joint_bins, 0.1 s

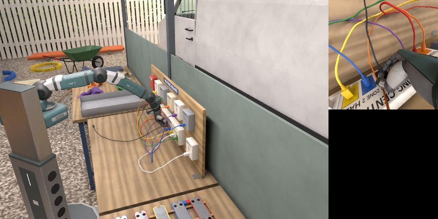R joints 46 76 52 28 -113, 548 -550 116, -2 -77 -64, 49 55 -68, 3, tips 19 32 108, 18 56 110, 7 45 62. Torso joints 768. Base. Camera -909 -1315 964, 81 43 -40, 45 -89 -4

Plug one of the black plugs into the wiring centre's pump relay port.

128 128 128 128 128 0 127 122 130 126 138 130 128 127 130 128 128 128 128
